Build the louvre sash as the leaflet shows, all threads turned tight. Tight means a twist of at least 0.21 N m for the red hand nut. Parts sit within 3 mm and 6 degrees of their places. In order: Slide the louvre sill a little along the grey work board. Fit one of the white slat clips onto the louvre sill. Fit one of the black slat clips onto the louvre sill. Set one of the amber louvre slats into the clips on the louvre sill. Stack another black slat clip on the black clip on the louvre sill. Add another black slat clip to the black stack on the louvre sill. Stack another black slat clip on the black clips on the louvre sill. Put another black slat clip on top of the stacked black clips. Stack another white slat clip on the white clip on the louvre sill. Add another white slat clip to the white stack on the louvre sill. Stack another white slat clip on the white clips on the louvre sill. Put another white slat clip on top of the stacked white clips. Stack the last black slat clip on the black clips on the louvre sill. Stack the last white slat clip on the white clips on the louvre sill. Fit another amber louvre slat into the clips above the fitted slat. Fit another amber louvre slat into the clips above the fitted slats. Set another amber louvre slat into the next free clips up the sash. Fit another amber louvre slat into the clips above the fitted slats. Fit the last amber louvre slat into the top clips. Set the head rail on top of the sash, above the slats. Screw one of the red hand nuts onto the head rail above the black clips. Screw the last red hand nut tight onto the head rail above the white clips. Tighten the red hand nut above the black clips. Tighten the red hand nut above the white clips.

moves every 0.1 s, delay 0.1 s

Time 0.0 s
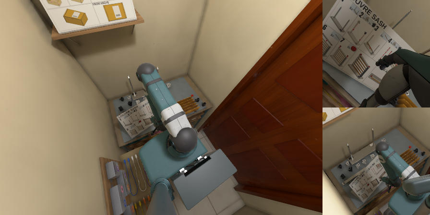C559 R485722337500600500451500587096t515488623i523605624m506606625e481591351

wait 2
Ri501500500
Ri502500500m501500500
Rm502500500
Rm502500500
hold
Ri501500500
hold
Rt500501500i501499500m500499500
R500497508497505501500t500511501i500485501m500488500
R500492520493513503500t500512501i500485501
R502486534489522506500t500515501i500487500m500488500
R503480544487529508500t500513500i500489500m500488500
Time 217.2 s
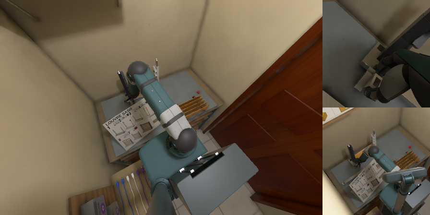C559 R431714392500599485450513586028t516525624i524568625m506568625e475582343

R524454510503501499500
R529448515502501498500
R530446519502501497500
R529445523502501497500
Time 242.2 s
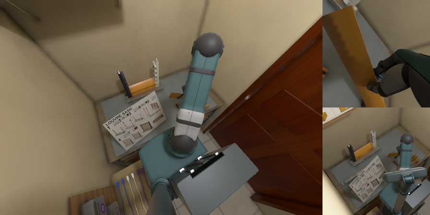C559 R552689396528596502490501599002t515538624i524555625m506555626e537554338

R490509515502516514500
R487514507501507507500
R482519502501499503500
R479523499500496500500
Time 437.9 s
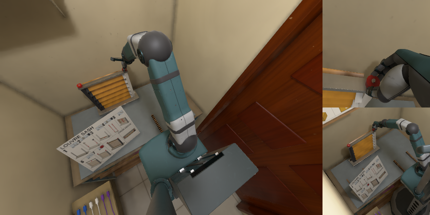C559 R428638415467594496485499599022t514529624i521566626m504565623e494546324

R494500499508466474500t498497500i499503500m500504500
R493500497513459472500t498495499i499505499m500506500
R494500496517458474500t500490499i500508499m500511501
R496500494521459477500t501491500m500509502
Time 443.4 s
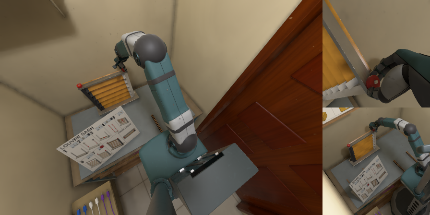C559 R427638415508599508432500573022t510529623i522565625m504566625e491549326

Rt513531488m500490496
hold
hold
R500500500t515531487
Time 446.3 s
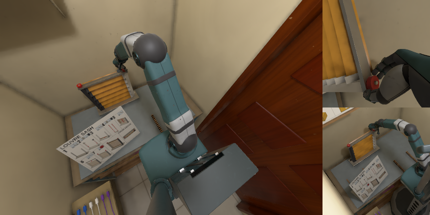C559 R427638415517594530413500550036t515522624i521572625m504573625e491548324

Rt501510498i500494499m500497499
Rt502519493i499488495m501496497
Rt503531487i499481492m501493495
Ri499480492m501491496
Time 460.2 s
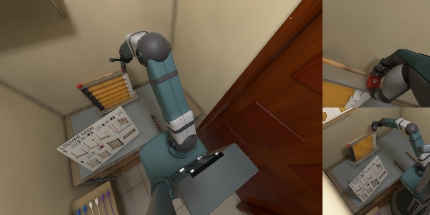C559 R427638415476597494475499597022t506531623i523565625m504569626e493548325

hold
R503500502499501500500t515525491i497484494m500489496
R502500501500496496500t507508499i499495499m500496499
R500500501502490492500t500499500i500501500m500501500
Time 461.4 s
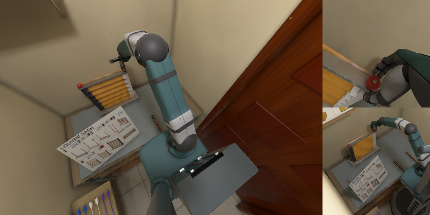C559 R427638415489599495459500591043t513518624i521575625m504576626e492549326

hold
hold
hold
R501500500
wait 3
R498500498507481489500i500499500m500499500
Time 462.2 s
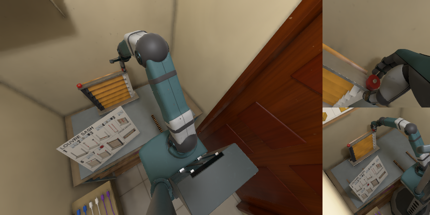C559 R428638415489599495459500591042t515518624i521575625m504576626e492549326

R496500497515463478500
R496501495523455475500
R498502494525458478500t500505500i500494500m500494500
R499501495517473486500t500511500i500488500m500487500
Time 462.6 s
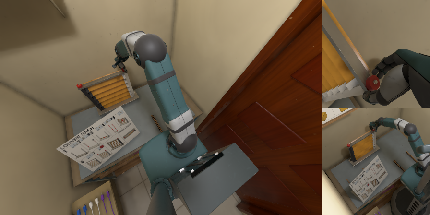C559 R428638415511598514426499567042t515518624i521575625m504575626e491549325

R500500498507489494500t500511500i500488500
Rt500510500i500499500m500497500
R501501500t500503499i500495498m500499498
R502501500499501500500t502516494i499488495m500495496
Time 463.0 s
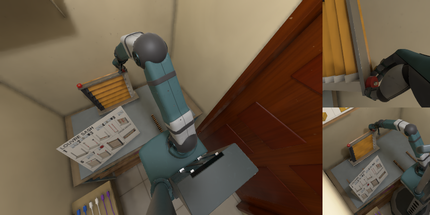C559 R427638414518593534411500546026t515526625i521568626m504566627e491547323

R500501501498502501500t503526489i499478492m501489495
R501500502493509504500t503527489i499477492
R502499502488516508500t503529489i500476492m500488496
R502498503486521510500m500488496
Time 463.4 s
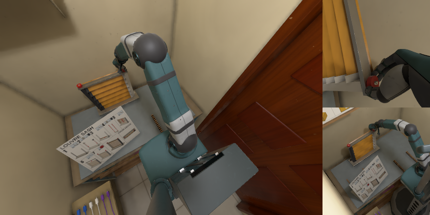C559 R427638415516595526416500554024t515529623i521567625m505567625e491548324

R503498503487522511500
R503499503488523512500i498478492
R504499502490522512500
R504499502493514508500t509529488i497480492
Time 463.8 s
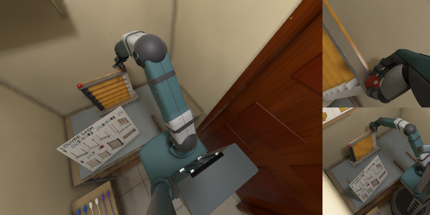C559 R427638415508599507433500574022t511528623i523565625m504565625e491549325

R503499501497506503500
hold
Rt512529489
R503499501499502501500
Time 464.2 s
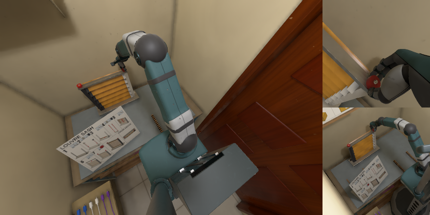C559 R427638415501600501442500582021t509529623i522565625m504565625e491549326

R504499501497509505500t513529488
R505499502494517510500
R506500502493521513500t514530488
R506500501493521514500
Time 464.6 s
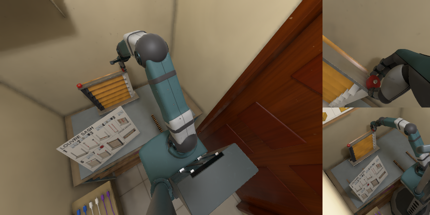C559 R428638415492600497455500589021t508529623i522565625m504566625e492549326

R506500501495521515500t517529488i498480492
R507501500495520515500
R506501500496514510500t520529488
hold
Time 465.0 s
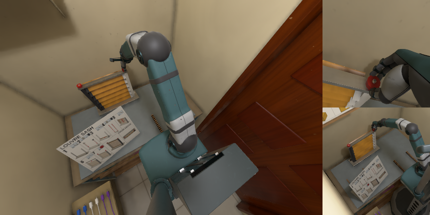C559 R428638415472596495479499598020t506530622i523564625m505567624e493547324

Rt522529488i496479492
hold
R504501500499501500500t514523492i497484494m499491498
R502501500500496496500t506508498i500494498m500497499
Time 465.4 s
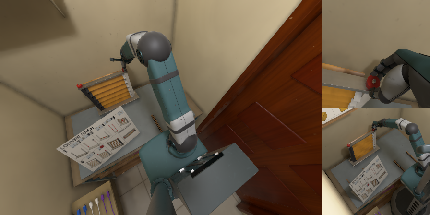C559 R428638415471596495481499598021t508530623i521566625m505566624e494547324

R501501500501491492500t499499500i501500500m500501500
R500500500502489491500t499497500i502502500m501503500
R499500500501490492500t499495500i501504500m501505501
R499500500501494495500t503489501i500509500m500511501
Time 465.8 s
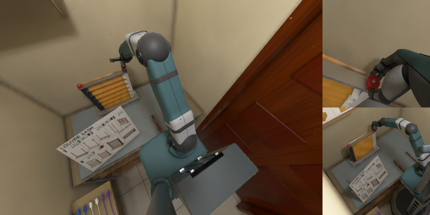C559 R428638415481598495469499595026t507528623i523568626m505568624e493548325

R499500500t506491501i499509499m499508500
Rt506494501i498505499m499503500
Rt505498501i498501500
hold
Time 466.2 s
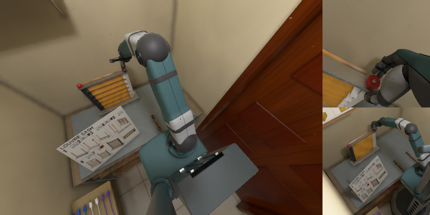C559 R428638415484599494465500594043t512519624i522576625m505576625e492548326

hold
R498500499504486491500t501501500i500499500
R497500498509473482500
R496500497513466480500
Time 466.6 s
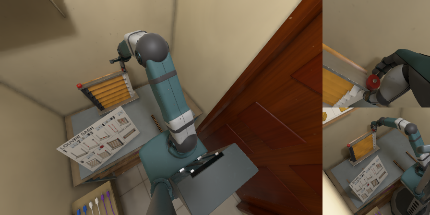C559 R428638415493600497454500589042t515518624i521575625m505575625e492549326

R497500497516466481500
R498500496519467483500
R499501495519470485500t500506500i500494500m500495500
R499501496513480490500t500512500i500488500m500489500
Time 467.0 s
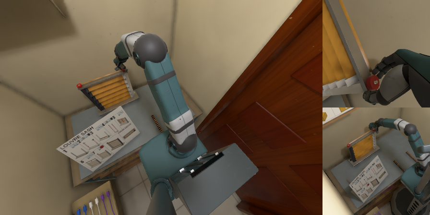C559 R427638415515596523418499557042t515519624i521575625m505575625e491548324

Ri500488500m500489500
Rt500501500i500498500m499500500
Rt501509497i499493497m500500499
Rt502522492i499485494m500496497
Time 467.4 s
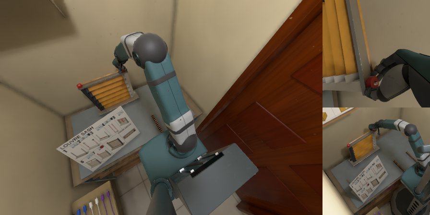C559 R427638414518593533412500547028t515526625i521569626m504568625e491547323

R501500500499502501500t503530488i499479492m500491496
R501499502494509504500t503527489m500492497
R500498503488516507500t503528489i500476492m500490497
R501498504486520510500t502525491i500478493m500491498
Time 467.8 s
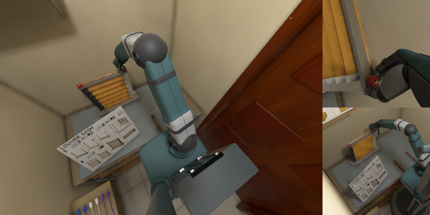C559 R428638415516595526416500554023t515530623i520568625m504567624e491548323

R502498504487522511500t503526490
R503499503488523512500t505529488i499479493m501491497
R504499504490521511500i499480493m501490497
R504499503494514507500t509529488m501489496
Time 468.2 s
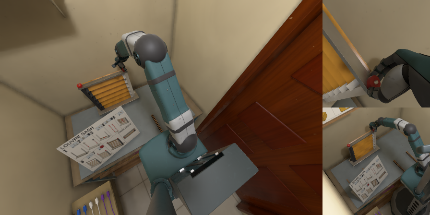C559 R427638415506600505436500577022t510530623i522565625m504568625e491549326

R503499502497506503500
R503499502t512529488
hold
R503499502500502501500t514529488
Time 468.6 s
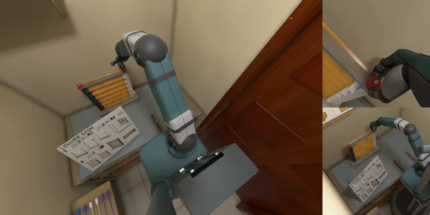C559 R427638415502600501443500582022t509530623i523565625m504568624e491549326

R504499502498508505500
R505499503495515509500
R506499503494519512500
R507500503494520513500t516529488
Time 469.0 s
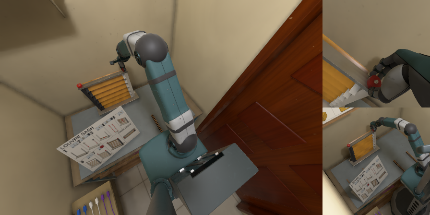C559 R427638415493600497454500589021t508530623i524565625m504568624e492549326

R508500503495520514500
R507500502495518513500
R506501501497512509500t519529488i497480492m499488496
hold
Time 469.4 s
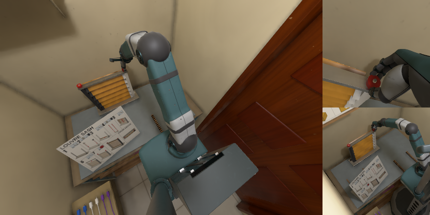C559 R428638415474596494477500597022t508531623i523565625m505569625e493547325

hold
Rt521529487
R504500501499500499500t514523492i498485495m500489496
R502500501500495495500t506508499i499495499m500496499
R501500501502490492500t500499500i500501500m500501500
